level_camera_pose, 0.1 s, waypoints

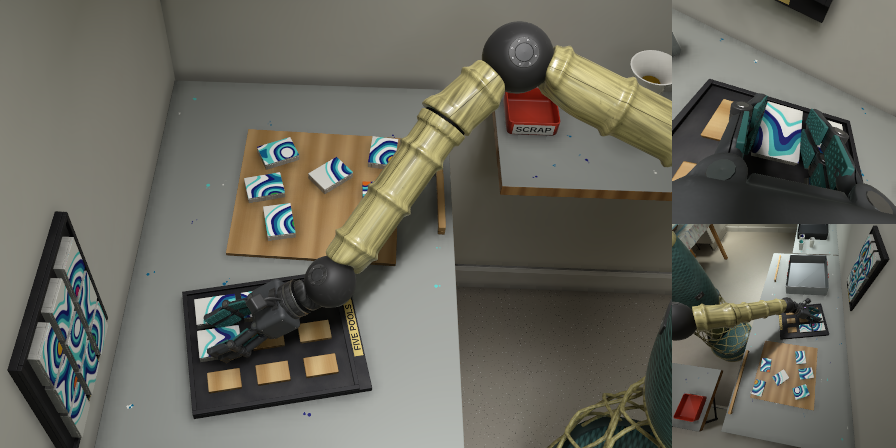R -189 1334 763, -82 55 -14, -17 -2 98, 54. Base. Camera 1384, 1 80 60, 100 -1 0
R453834441418555486483498598054 B500500500

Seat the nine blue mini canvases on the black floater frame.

R453834441417554486483499598046 B500500499
